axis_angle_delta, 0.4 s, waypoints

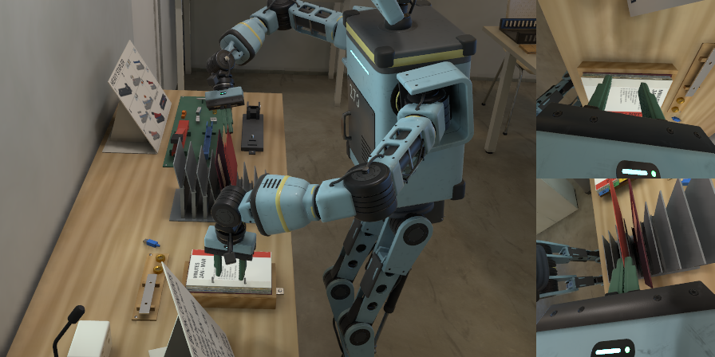R 421 -192 1010, -6 66 -75, 97 -15 -20, 0. L 478 359 908, -2 -15 -99, 94 -35 3, 45. Base. Camera 633 1624 1916, -16 -85 -51, -99 16 4

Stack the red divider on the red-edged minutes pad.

right position: 0.3 6.9 5.5; rotation: 0.34 0.58 -0.74 11.0; gripper: 0.0
left position: 0.0 0.0 -0.1; rotation: 0.03 1.00 -0.06 0.1
base: 0.0 0.0 0.0
